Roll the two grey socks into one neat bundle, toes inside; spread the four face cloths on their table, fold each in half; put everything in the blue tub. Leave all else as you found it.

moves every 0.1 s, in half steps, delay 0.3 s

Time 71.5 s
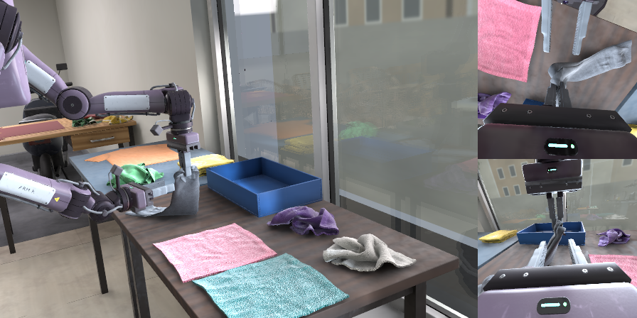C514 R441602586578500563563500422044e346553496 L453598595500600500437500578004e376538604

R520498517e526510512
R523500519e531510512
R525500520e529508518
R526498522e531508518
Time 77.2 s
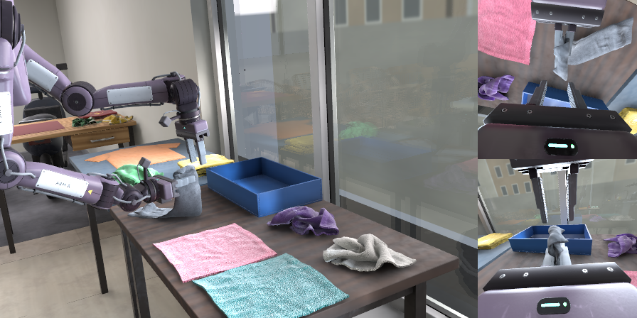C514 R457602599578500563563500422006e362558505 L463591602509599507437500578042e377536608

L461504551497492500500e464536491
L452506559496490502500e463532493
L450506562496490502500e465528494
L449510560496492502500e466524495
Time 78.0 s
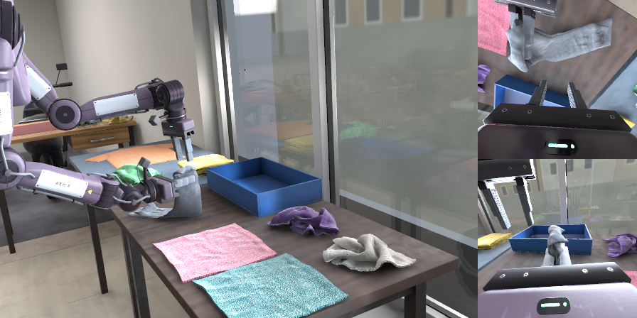C514 R457602599578500563563500422006e362558505 L449593622509600504429503570042e365547606

L470514510499492502500
L469520505499492502500
L468522504499492502500
L464526501497492500500
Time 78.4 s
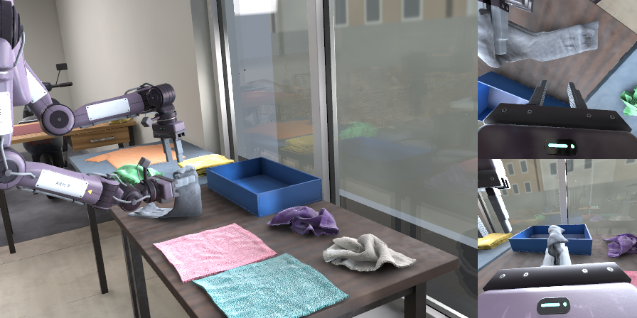C514 R457602599578500563563500422006e362558505 L440596630507600502424504565042e359550604

L464530501498492499500
L463534500499492502500
L462536497499492502500
L462540495497490500500
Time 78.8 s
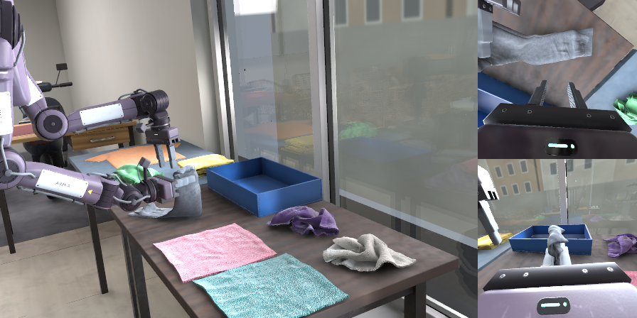C514 R457602599578500563563500422006e362558505 L434600631506600501421504561042e353553603

L459542492497492500500
L459544492497492500500
L459548488499492502500
L458550487499492502500
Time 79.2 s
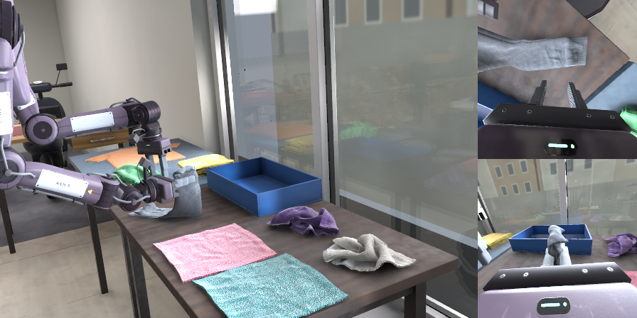C514 R457602599578500563563500422006e362558505 L425610631506600500416505555042e345556604

L457552484497492500500
L457554481498492499500
L459552482498492499500
L474530488e477498518
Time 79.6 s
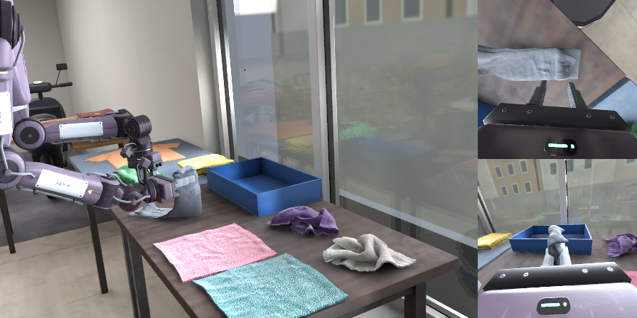C514 R457602599578500563563500422006e362558505 L416620629505600499413504549042e334558608

L492508494500498500500
hold
hold
hold
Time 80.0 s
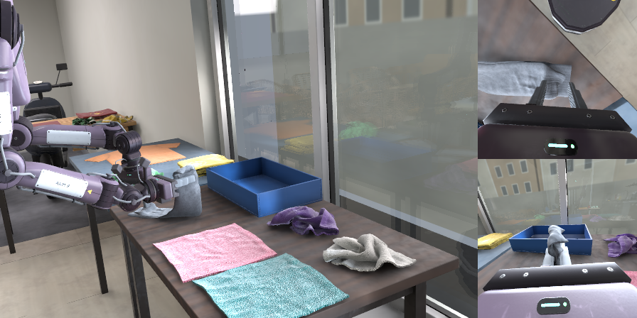C514 R457602599578500563563500422006e362558505 L408631626505600498411506544042e324558613

hold
L500498497
hold
hold
L500498497
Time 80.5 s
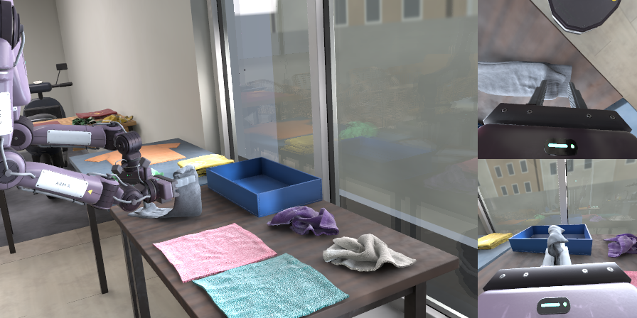C514 R457602599578500563563500422006e362558505 L408631626505600498410505544042e324558613

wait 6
L502504497
L502510497500500500503
L502512497
L504512495500500500504
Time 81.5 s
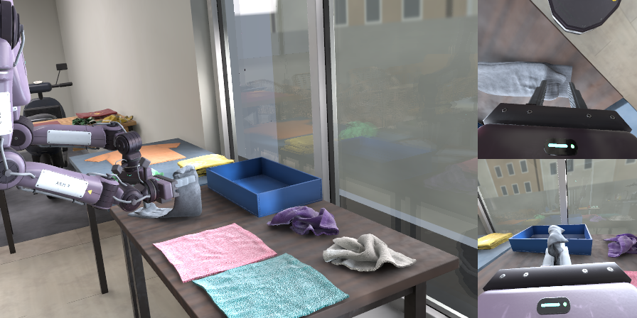C514 R457602599578500563563500422006e362558505 L408631625505600498410505544042e324558613

L502510497
L500510497
L500510497
L500508500
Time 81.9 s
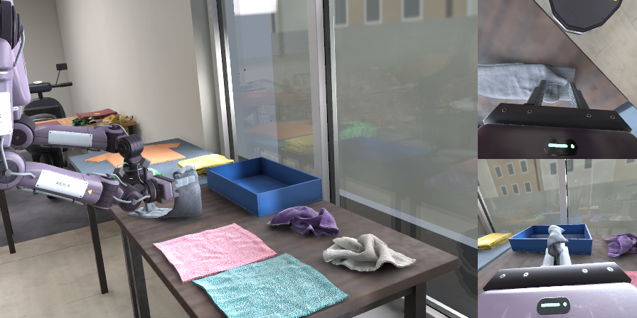C514 R457602599578500563563500422006e362558505 L409634625505600498410505544046e325558614

L498504499
hold
hold
hold
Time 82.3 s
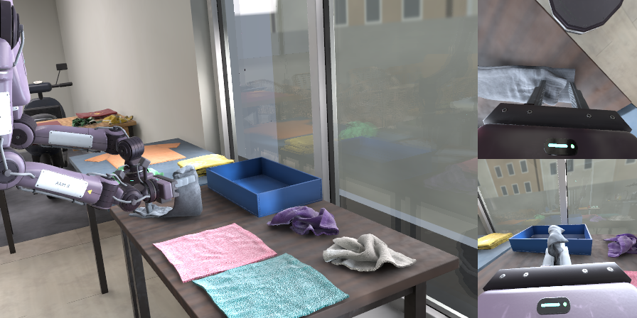C514 R457602599578500563563500422006e362558505 L410635625505600498410505544046e325558615

L500504497498500499493
L504504495498500499486
L506504495500500497500
L507504493498500496479
L506504492
L505504494498500496490
L505502494498500496493
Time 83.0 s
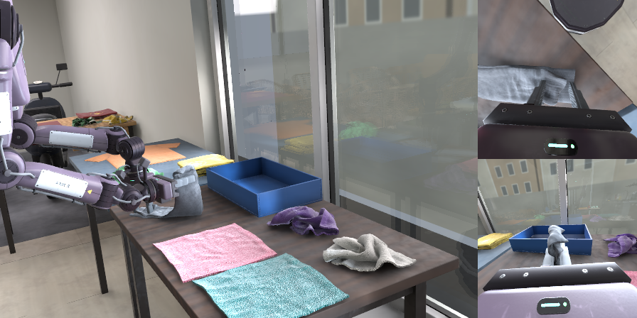C514 R457602599578500563563500422006e362558505 L410635625505600498410506544046e326558615

L505502494500500497490
L505504494
L505502494498502499497
hold
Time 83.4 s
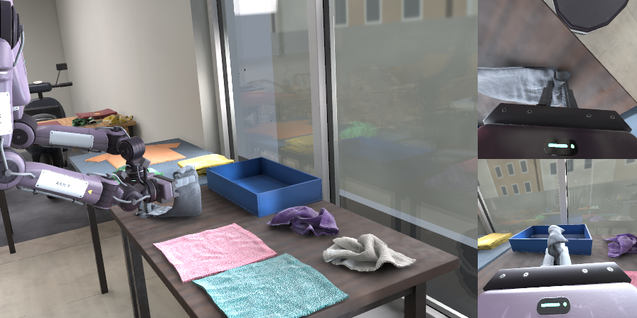C514 R457602599578500563563500422006e362558505 L412635624507600497410508544018e326558615

L501502496498500499500
hold
hold
hold
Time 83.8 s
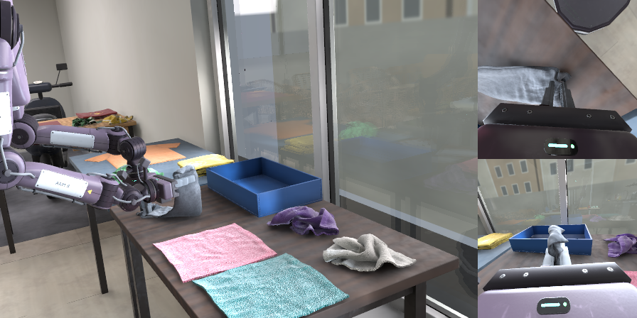C514 R457602599578500563563500422006e362558505 L413635623508600496411509544011e327558615

L500504497500500500494
L500504497500500500494
L498502496500500500494
hold
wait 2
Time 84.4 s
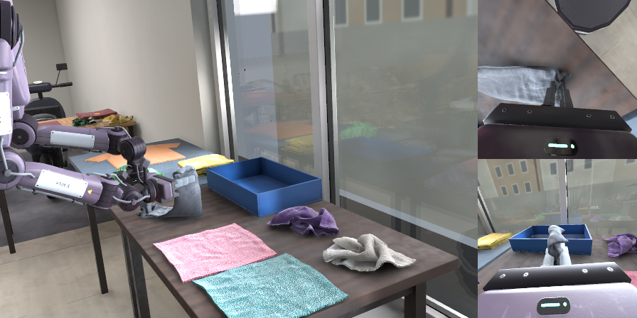C514 R457602599578500563563500422006e362558505 L413635623508600496411509544007e327558615

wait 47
L500504497e498504479
Le493508458
L496502495500500500500e491508454
Le491508444
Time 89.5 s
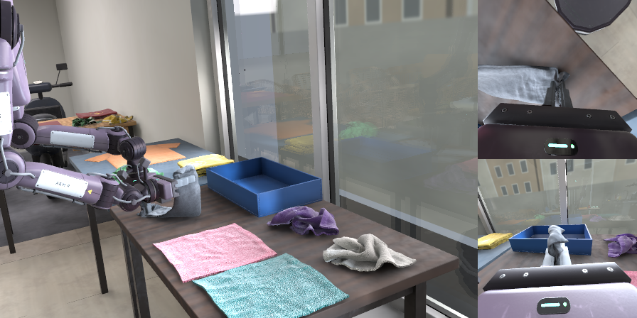C514 R457602599578500563563500422006e362558505 L413635623509600496411510544006e327558615

Le495506452
Le498502462
Le500502466
R498498499500500497500 Le502500470
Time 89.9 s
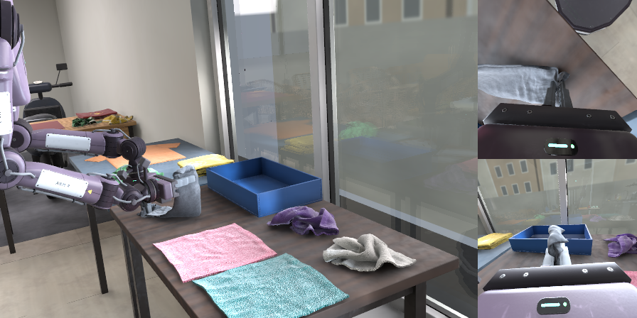C514 R457602599578500563563500422006e362558505 L414635623509599496411510544006e325559606

R498498499485500487500 L501496498502504501500
R500500497469500475500e504500501 L506486499502506501500
R501500498459500468500 L509478501502508501500
R498498499457500467500 L509476501502508501500
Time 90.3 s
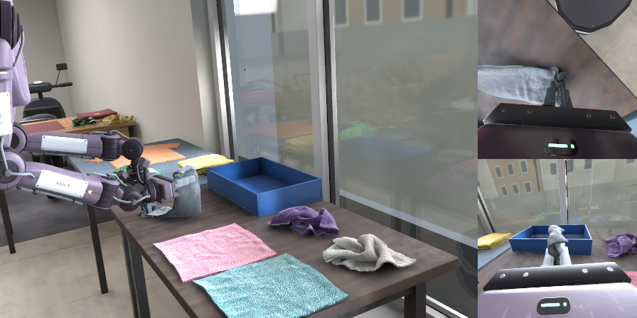C514 R457602599578499563563499422006e362558505 L413635623509600496411510544006e325560598

R498498499457500467500 L510476503502508501500
R498498499457500464500 L509476501500508503500
R498498499457500464500 L509476501500508503500
R500498497457500467500 L509476501503508502500
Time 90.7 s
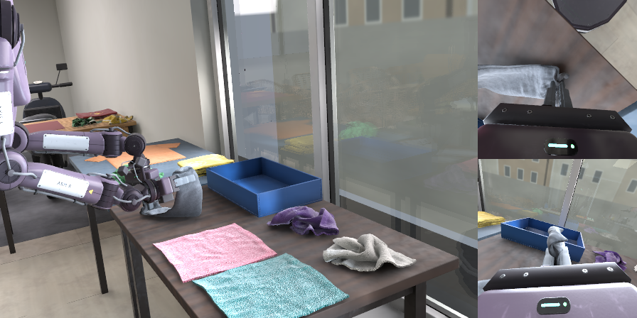C514 R457602599578500563559469426006e364558504 L415632624508600496413509548006e327560598

R500498497457500467500 L509476501502510501500
R498498499457500464500 L509478501502510501500
R498500499456500465500 L508478499500508503500
R498498499457500467500e524502490 L509478501500508503500
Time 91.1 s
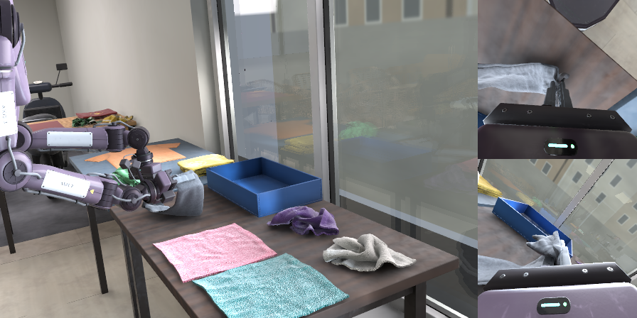C514 R457602599578500563544429445006e367559501 L418626624506600497416506554006e329559599

R498498499459500465500 L509478501502508501500
R500498497459500465500 L507478500502508501500
R498498499457502467500 L507478500502508501500
R497500498456502465500 L507478500502508501500
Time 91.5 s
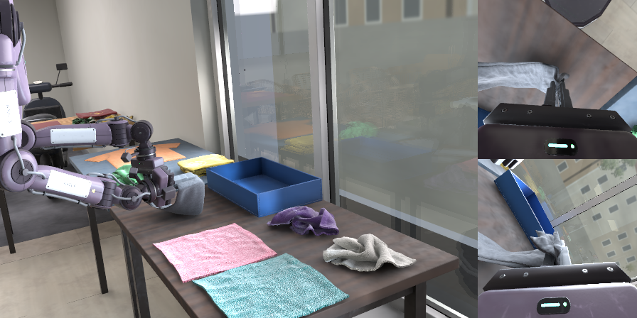C514 R457602599578500563522406473006e371559499 L420622625504600497420505560006e332559599

R498498499457500464500 L507478500502508501500
R498498499457500464500e528500496 L507478500502508501500
R498500499457500467500 L508478499502508501500
R500498497457500467500 L508478499502508501500
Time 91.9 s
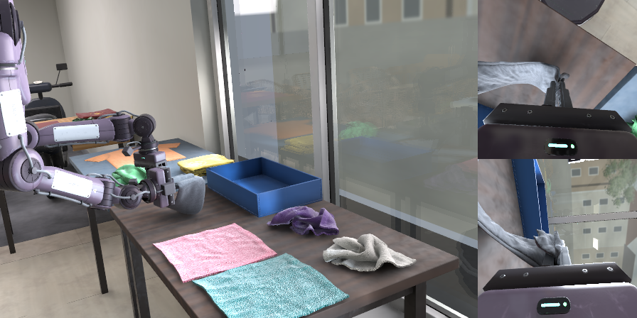C514 R457602599578500562499400501006e375560498 L422618625503600498423504564006e334559600

R498498499457500467500 L506480499500508500500
R498498499459500465500 L504480501500508500500
R498500499457500464500 L507480500502508501500
R498498499456502465500 L507480500502508501500
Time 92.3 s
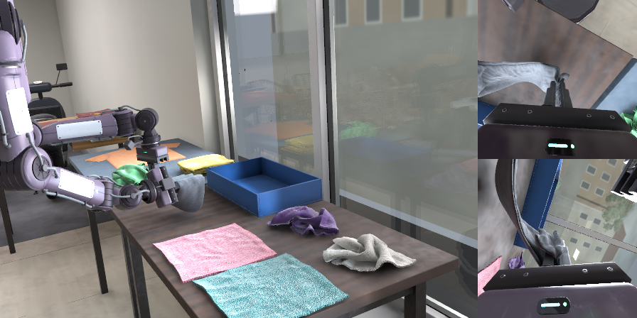C514 R457602599578500563470412537006e380560496 L424613625502600499428502569006e337558600

R498496499456502465500 L506480499502508501490
R498498499457500467500 L506480499502508501500
R498500499459500465500e528496503 L506478499502508501500
R498500499459500465500 L506480499500508500500
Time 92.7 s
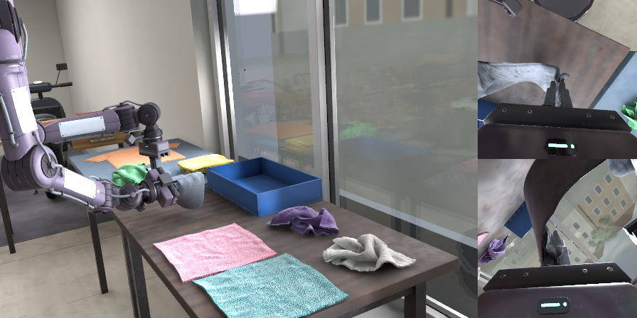C514 R457602599578499563452435559006e384559496 L426609626501600499432501573006e339558600

R498498499472500477500 L503486500
R498498499489500492500
L498498499502502501500
hold
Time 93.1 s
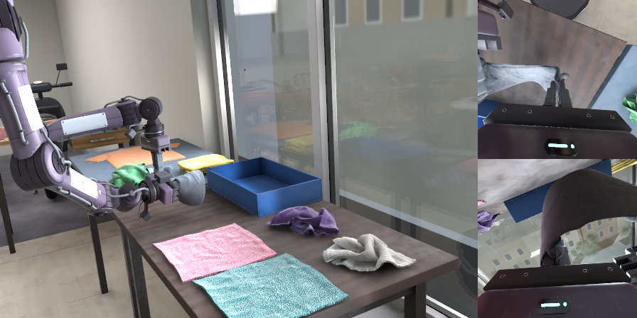C514 R457602599578499563439477576005e388559496 L427604626501600500437500577005e341558600

hold
hold
hold
hold
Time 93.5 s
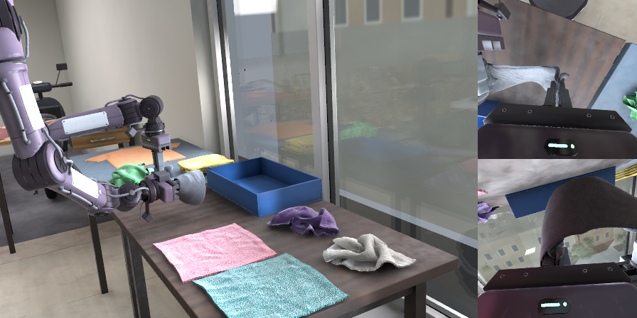C514 R457602599578500563438483577005e389559496 L428603626500600500437500578005e342557600

hold
L496500499
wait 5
R494498505498500499500 L500470497501500496500
R489500512497500498500 L501442498501500491500
R485500514497500498500 L501436496501500491500
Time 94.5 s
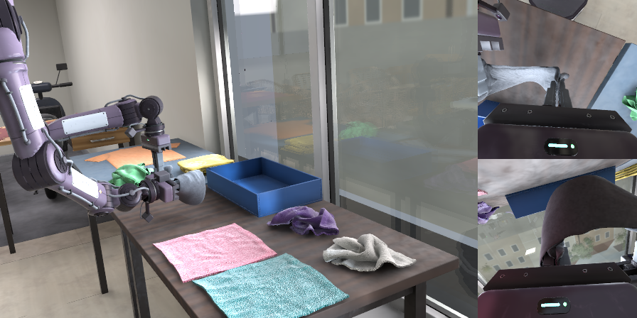C514 R457602599578500563438483577005e389559496 L427604626500600500437500578005e342558600

R486500512497500498500 L502440494501500491500
R489502512497500498500 L502444494503500490500
R488500513498500496500 L503448492503500490500
R487500515496500495500 L505456489501502491500
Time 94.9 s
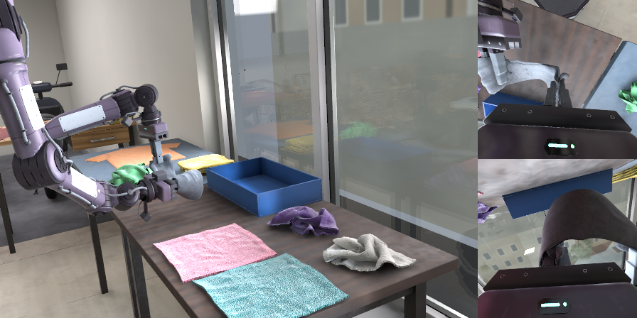C514 R455602602578500563438485577005e388559498 L428593625506600501437503578005e341558598

R486502512 L505462489501502491500
R486500512497500498500 L507470490503500490500
R486502512497500498500 L507478490503500490500
R487500515497500498500 L507484487503500490500
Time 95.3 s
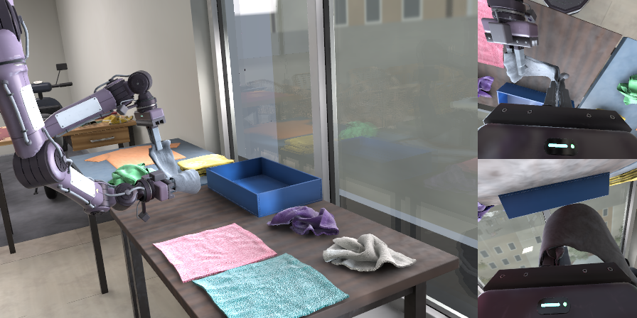C514 R453603605578499563438487577005e387559501 L429583624513599503438506578005e342558595

R487500515497500498500 L509486484501498488500
R485502514495500496500 L513490482498498489500
R484502515 L514490481498500489500
R485502517497500498500 L514492478501500488500
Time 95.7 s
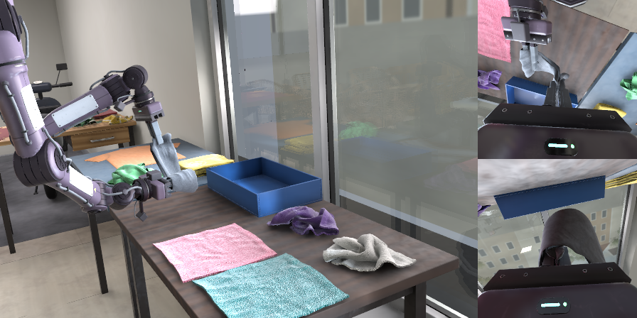C514 R450603608578499563437490577005e385559505 L431578621522598505438510578005e340558595

R485500517497500498500 L515494476501498488500
R485500514497500498500 L518494476501498488500
R486500512497500498500 L519492474501500488500
R491502509497500498500 L518494476501500488500
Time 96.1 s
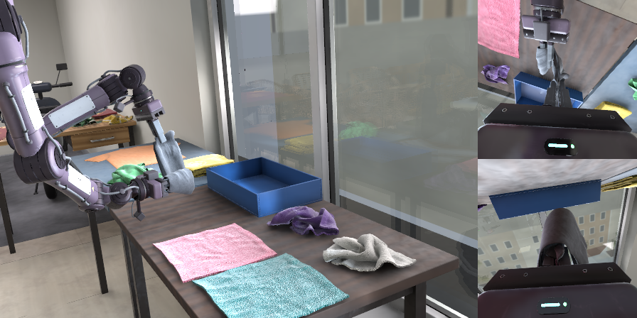C514 R447604612578500563437493578005e384559509 L435576617530595505438515577005e338558594

R495500504497500498500 L516496475500500490500
R497498500497500498500 L516500475499500492500
L518502476496500495500
R500498497500500497500 L516506477495500496500
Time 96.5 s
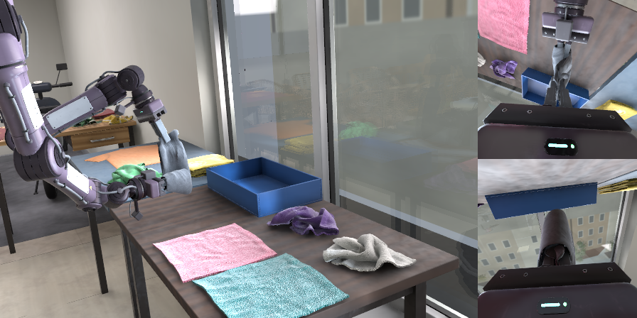C514 R445604615578500563437495578005e382558512 L438575613536593506439519577005e337559597

L515510476496500495500
R498498499498500499500 L515514476496500495500
L515516476
R498498499497500498500 L515518476497500498500
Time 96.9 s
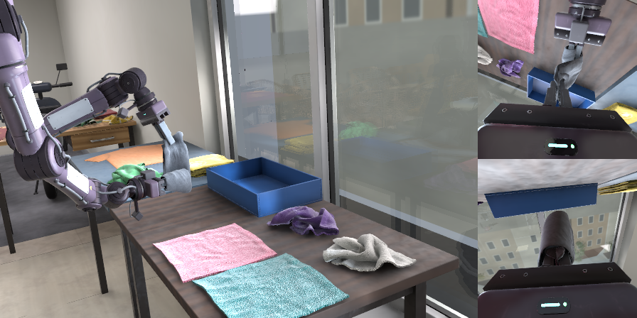C514 R444604615578499563437497578005e382558513 L443576607541591504439524576005e337559598

L516522477495500496500
L516524477495502496500
L516526475496502495500
R498498499498500499500 L516528475496500495500
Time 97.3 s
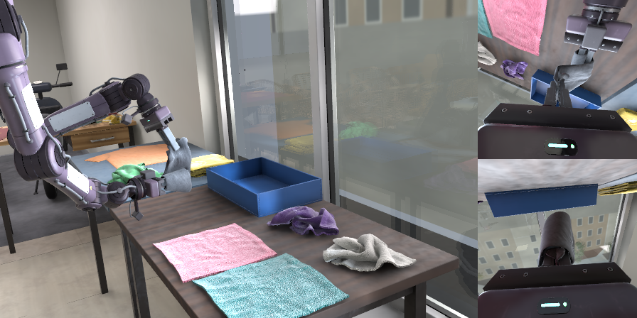C514 R444604615578500563437499578005e382558513 L447580602542591502439527575005e338558600

L515528479
L508516486497500498500
L502504494
R497498498500500497500
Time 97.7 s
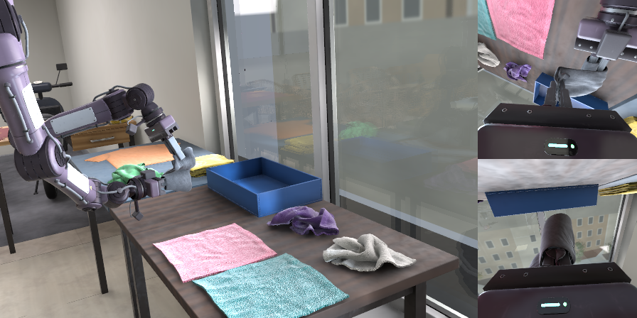C514 R445604615578500563437499578005e382558513 L451587597545589500440530574005e338558601

hold
hold
hold
hold
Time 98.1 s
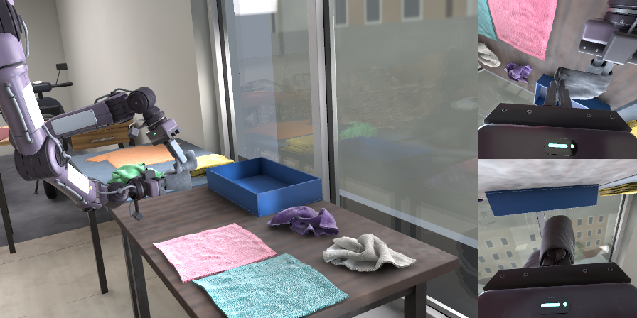C514 R444604615578499563437500578005e382558513 L452588596545589499441531574005e338558601

Le509496514
Le514494525
Le514494525
Le515494523
Le518492526
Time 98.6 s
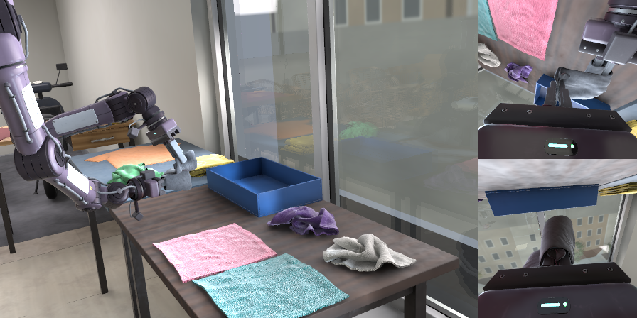C514 R444604615578499563437500578005e382558513 L452588596545589499440531574005e339558602

Le520490530
Le523488534
Le525484538
Le525482540
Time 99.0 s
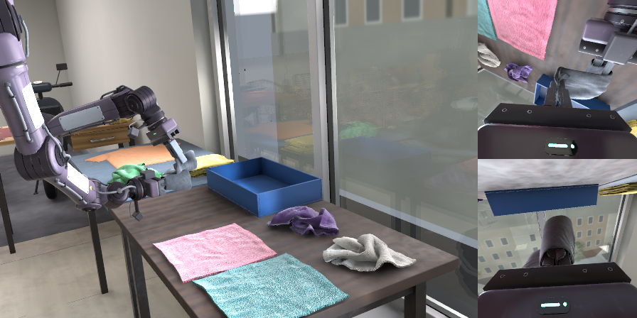C514 R444604615578499563437500578005e382558513 L452588596545589499441531574005e342557609

L500498497e526478546
Le528472550
Le528468553
Le527464554
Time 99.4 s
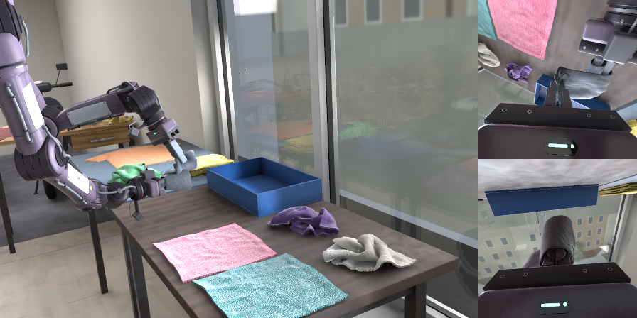C514 R444604615578499563437500578005e382558513 L452588596545589499441531574005e346554617

Le530458554
Le530454554
Le531450550
Le529448546
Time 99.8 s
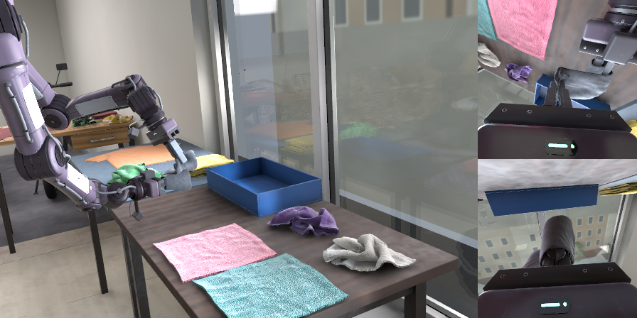C514 R444604615578499563437500578005e382558513 L452588596545589499441531574005e351547629

R498498499 Le538428557
Le534432545
Le531440532
Le532438528
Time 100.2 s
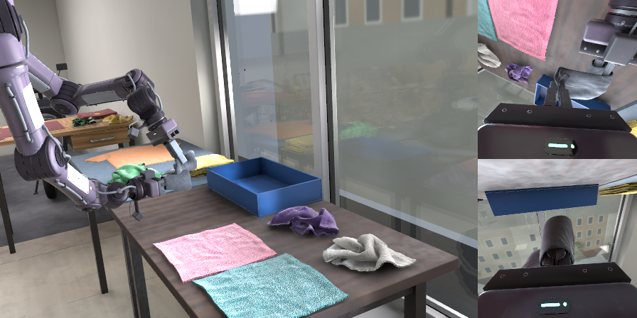C514 R444604615578499563437500578005e382558513 L452588596545589499441531574005e357537640

L498500496499502502500e529446518
L496506492498506506500e522468504
L495510489496510509500
L495512489496510512500
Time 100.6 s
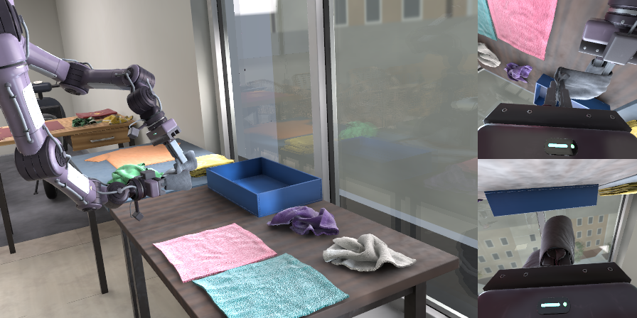C514 R444604615578499563437500578005e382558513 L452589596545589499440531574005e364523648

L494514491496510512500
L495514489496510512500
L495512489496510512500
L495512489496510512500
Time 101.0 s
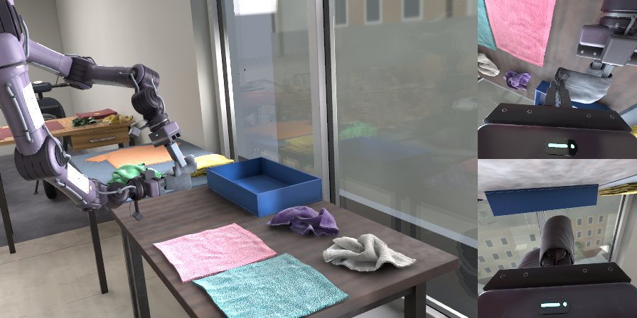C514 R444604615578499563437500578005e382558513 L451591595537593494443528577005e368519648

L495514489496510512500
L494514491496510512500
L495514489496510512500
L494514491496510512500
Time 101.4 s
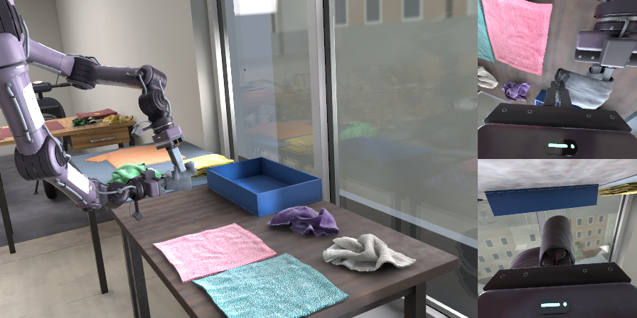C514 R444604615578499563437500578005e382558513 L450595593528595489446525581005e371519645

L494512488496510512500
L495514489496510512500
L494512491496508509500
L496506495496504505500
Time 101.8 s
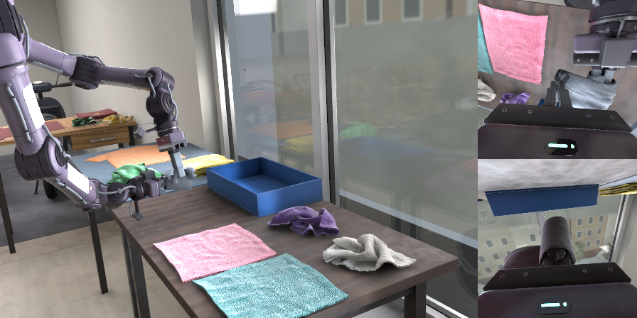C514 R444604615578499563437500578005e382558513 L449598592517597485450522584005e375519641

L497500498499502502500
hold
R498498499
L500498497500500500510
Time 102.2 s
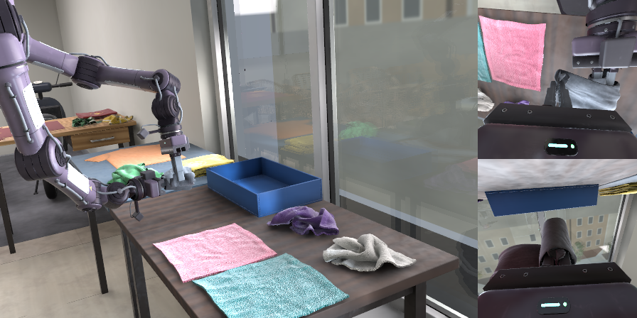C514 R445604615578499563437500578005e382558513 L449600591510598482453521586005e378518637

L500498497500500500508
L500496497500500500523
L500494497
L498492499500500500526
